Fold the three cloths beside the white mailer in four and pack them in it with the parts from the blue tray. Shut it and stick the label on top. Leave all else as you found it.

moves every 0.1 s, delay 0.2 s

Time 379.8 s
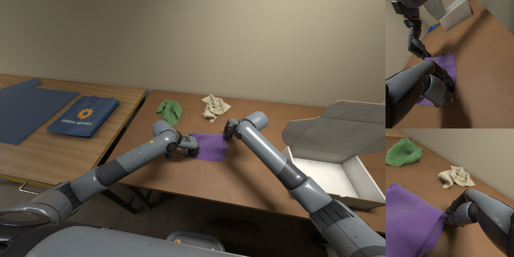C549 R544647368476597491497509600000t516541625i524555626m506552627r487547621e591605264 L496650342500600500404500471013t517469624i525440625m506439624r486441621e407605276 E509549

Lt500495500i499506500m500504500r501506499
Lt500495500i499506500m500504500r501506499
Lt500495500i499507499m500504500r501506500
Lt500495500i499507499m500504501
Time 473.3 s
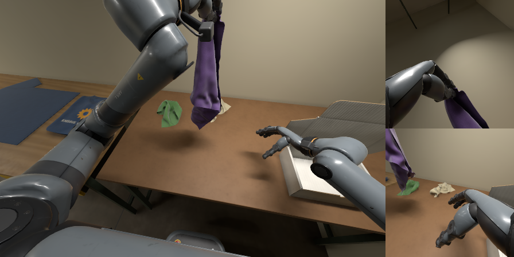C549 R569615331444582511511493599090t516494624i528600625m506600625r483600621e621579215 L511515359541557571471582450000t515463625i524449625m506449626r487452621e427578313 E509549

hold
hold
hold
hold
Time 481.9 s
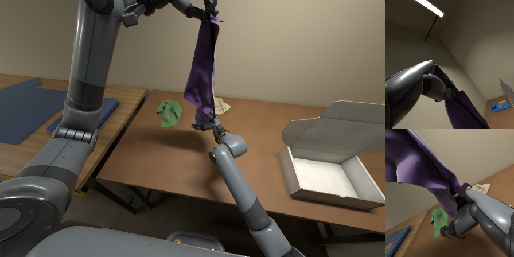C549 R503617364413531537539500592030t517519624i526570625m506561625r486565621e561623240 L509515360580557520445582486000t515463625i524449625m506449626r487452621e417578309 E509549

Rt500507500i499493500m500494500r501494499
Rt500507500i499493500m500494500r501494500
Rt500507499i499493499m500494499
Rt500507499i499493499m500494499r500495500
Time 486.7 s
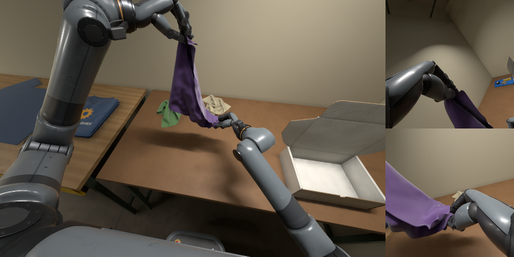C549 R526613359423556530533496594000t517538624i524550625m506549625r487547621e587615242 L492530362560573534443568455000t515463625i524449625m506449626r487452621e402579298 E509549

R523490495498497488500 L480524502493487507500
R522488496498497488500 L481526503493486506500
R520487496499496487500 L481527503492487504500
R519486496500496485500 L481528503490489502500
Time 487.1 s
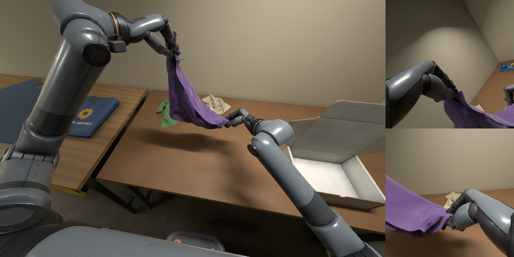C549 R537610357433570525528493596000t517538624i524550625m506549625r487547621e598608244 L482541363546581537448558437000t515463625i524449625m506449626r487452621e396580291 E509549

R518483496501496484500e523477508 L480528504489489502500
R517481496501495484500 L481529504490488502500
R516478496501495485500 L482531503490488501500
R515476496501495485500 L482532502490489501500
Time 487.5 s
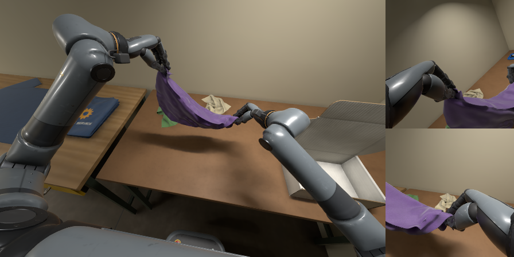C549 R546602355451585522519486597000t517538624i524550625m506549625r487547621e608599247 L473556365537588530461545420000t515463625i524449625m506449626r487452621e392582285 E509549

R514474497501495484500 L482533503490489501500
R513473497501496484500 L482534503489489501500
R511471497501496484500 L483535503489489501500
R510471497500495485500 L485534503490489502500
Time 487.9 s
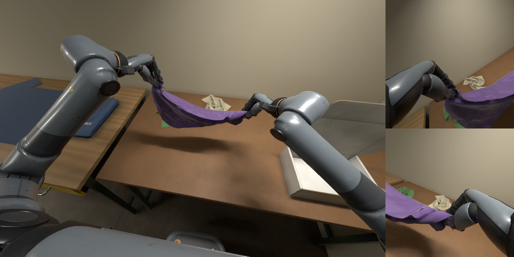C549 R552593354468592521509481598000t517538624i524550625m506549625r487547621e614589251 L466568366533592523473533409000t515463625i524449625m506449626r487452621e390585280 E509549

R508476498500496488500 L488528502492491501500
R505482499501497491500 L491521501494493501500
R502490499 L495511501
hold
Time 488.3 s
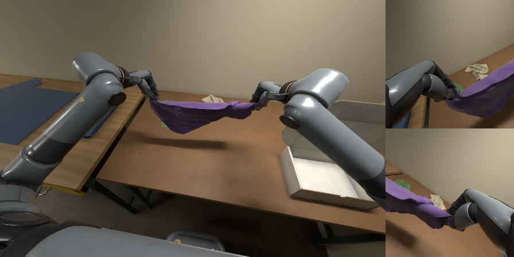C549 R557582353485597521499479598000t517538624i524550625m506549625r487547621e617580256 L460581366529594515486520403000t515463625i524449625m506449626r487452621e390587276 E509549

hold
hold
hold
hold
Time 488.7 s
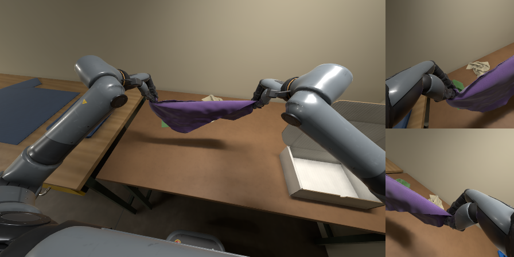C549 R556582353485597521499479598000t517538624i524550625m506549625r487547621e617580256 L460582367529595516486520403000t515463625i524449625m506449626r487452621e390587276 E509549

hold
hold
hold
hold
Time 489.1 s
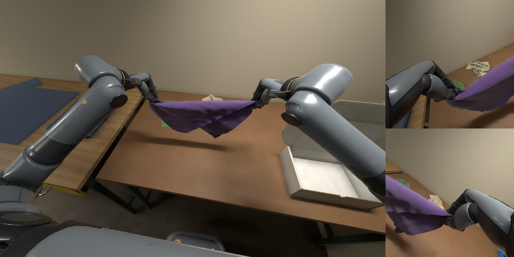C549 R556582353485597521500479598000t517538624i524550625m506549625r487547621e617580256 L460582367529595516486520403000t515463625i524449625m506449626r487452621e390587276 E509549

hold
hold
hold
hold
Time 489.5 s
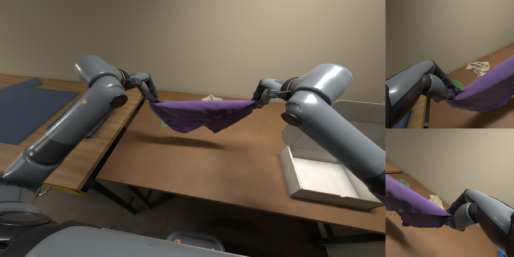C549 R556582353485597521500479598000t517538624i524550625m506549625r487547621e617580256 L460582367529595516486520403000t515463625i524449625m506449626r487452621e390587276 E509549

hold
hold
hold
hold
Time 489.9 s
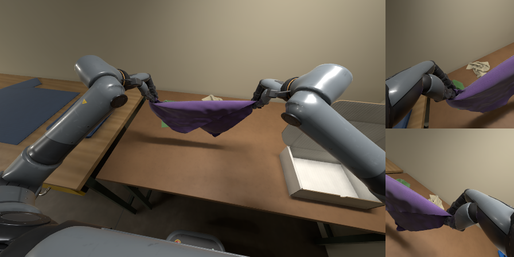C549 R556582353485597521500479598000t517538624i524550625m506549625r487547621e617580256 L460582367529595516486520403000t515463625i524449625m506449626r487452621e390587276 E509549

hold
hold
hold
hold
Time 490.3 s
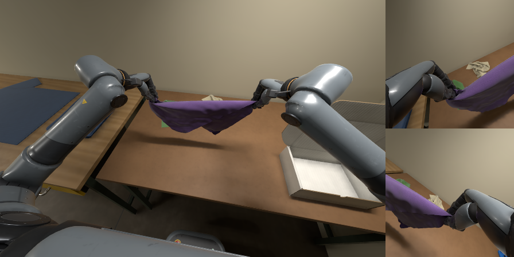C549 R556582353485597521500479598000t517538624i524550625m506549625r487547621e617580256 L460582367529595516486520403000t515463625i524449625m506449626r487452621e390587276 E509549

hold
hold
hold
hold
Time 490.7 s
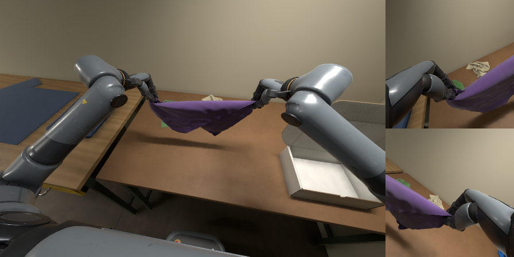C549 R556582353485597521500479598000t517538624i524550625m506549625r487547621e617580256 L460582367529595516486520403000t515463625i524449625m506449626r487452621e390587276 E509549

hold
hold
hold
hold
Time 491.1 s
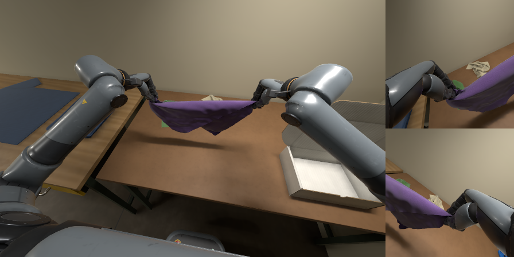C549 R556582353485597521500479598000t517538624i524550625m506549625r487547621e617580256 L460582367529595516486520403000t515463625i524449625m506449626r487452621e390587276 E509549

R499502507500500499500 L501502507
R498505516500501498500 L502505514
R497509524499501498500 L504510522
R497513528499501498500 L504514527500499501500
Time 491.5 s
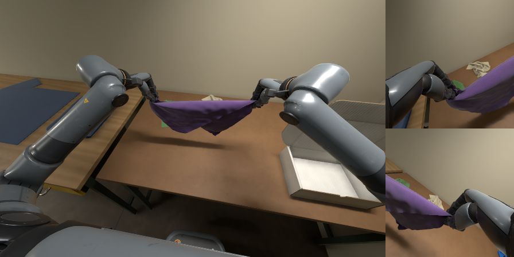C549 R556583358487597521500479598000t517538624i524550625m506549625r487547621e616580260 L460583371529594516486520403000t515463625i524449625m506449626r487452621e391587278 E509549

R497517526500502498500 L504516525
R498519521501502497500 L504518520500500501500
R499520514500501496500 L503520514500500501500
R500523510499501496500 L502523510500500502500
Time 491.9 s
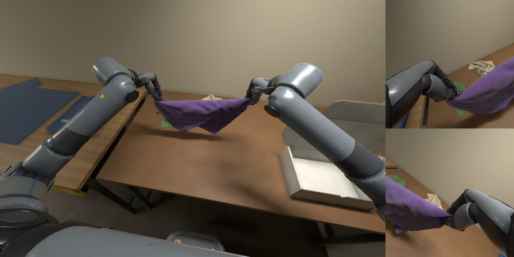C549 R555590367491598520501480598000t517538624i524550625m506549625r487547621e611581266 L462589380527595515486519403000t515463625i524449625m506449626r487452621e395588283 E509549

R500527508499500495500 L501527507499500502500
R500530506498500495500 L501530505499500502500
R499529502498500496500 L501529502499501502500
R499525498498500497500 L500525497498501502500
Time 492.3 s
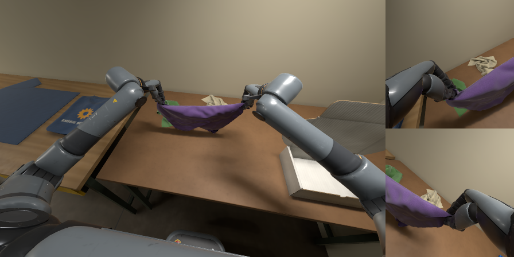C549 R555603371498599517500483599000t517539624i524550625m506549625r487547621e609584268 L462603384524596513485517403000t515463625i524449625m506449626r487452621e397591283 E509549

R499522491498500498500 L498522491498500502500
R498521485498500500500e503505489 L498521485
R497520480498500500500e505505485 L498520480498500501500
R497519476498500500500e505506483 L497519476498501501500
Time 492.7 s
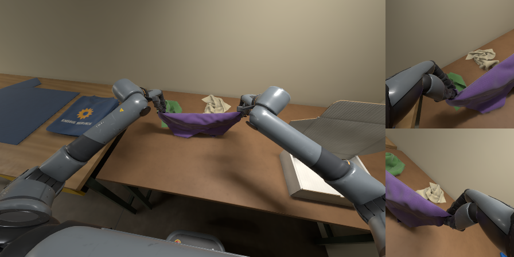C549 R555611367500599514500486599000t517539624i524550625m506549625r487547621e608587265 L462612380522597511485515402000t515463625i524449625m506449626r487452621e397594279 E509549

R496518474498500500500e506507482 L496518473498501501500
R496518472498500500500 L495517471498500501500
R496518471497500500500 L495516471498500502500e489500477
R495517470 L496516471498501502500
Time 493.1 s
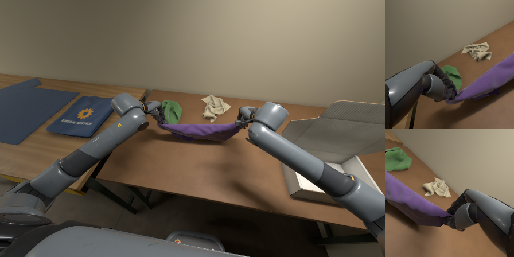C549 R553620355500599511500489599000t517539624i524550625m506549625r487547621e611590257 L460620367521598508484511402000t515463625i524449625m506449626r487452621e393596270 E509549

R496517471498500500500 L497516471498501501500
R496516473497500500500 L496515473498500501500
R496516475497500500500 L496515474498500501500
R496516476498501500500 L497515475497501501500
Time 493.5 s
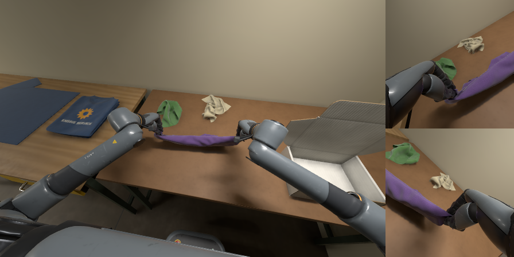C549 R551628342500600508500492600000t517539624i524550625m506549625r487547621e613592249 L458627355519598505483509402000t515463625i524449625m506449626r487452621e389596259 E509549

R496516476498501500500 L497515476
R497516475497501500500 L497514475498500501500
R497515475497501500500e502500484 L496514474498500502500
R496514474498501500500e502500484 L496513474498500502500
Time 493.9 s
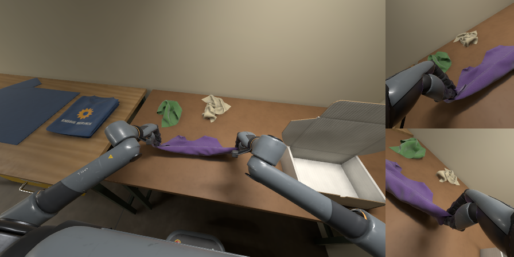C549 R550634333500600505502495600000t517539624i524550625m506549625r487547621e613594241 L457633346517598503482506402000t515463625i524449625m506449626r487452621e388596250 E509549

R496515474498502500500e501502483 L497513474498500501500
R496514474497502500500 L496513474498501501500
R496513474 L496511474498501501500
R496512474498501500500 L496510475498500501500
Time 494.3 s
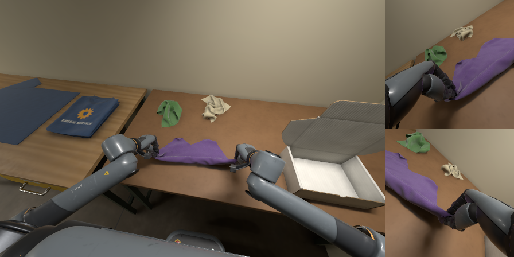C549 R548640320500600502504498600000t517539624i524550625m506549625r487547621e614595234 L455640333515599500481503402000t515463625i524449625m506449626r487452621e386594240 E509549

R497511478498501500500 L497509479498500501500
R498507485 L498506485
R499504493499500500500 L499503492499500501500
hold
